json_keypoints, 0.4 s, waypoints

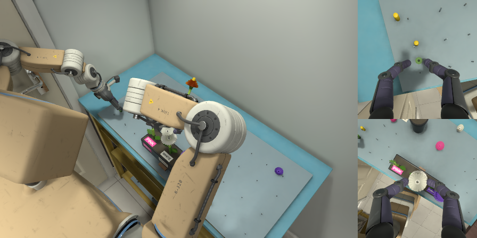R 398 -64 212, 33 9 -94, 26 -97 0, 38, tips 0 -27 146, 0 28 147. L 498 274 55, 31 -15 -94, -42 -91 0, 28, tips 0 23 146, 0 -22 146. Base. Camera -19 -393 917, 52 35 -78, 52 -86 -4
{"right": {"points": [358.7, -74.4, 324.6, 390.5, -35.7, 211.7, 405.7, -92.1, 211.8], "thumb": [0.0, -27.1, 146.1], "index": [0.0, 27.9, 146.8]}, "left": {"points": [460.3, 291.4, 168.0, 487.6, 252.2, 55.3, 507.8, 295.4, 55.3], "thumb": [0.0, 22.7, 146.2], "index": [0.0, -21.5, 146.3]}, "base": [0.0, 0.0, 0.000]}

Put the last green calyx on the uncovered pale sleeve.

{"right": {"points": [358.5, -76.3, 324.4, 392.2, -45.1, 211.5, 403.4, -87.1, 211.6], "thumb": [0.0, -20.3, 144.4], "index": [0.0, 17.4, 144.1]}, "left": {"points": [461.1, 289.5, 169.5, 488.3, 250.4, 56.9, 508.5, 293.4, 56.8], "thumb": [0.0, 23.4, 145.5], "index": [0.0, -21.2, 146.2]}}
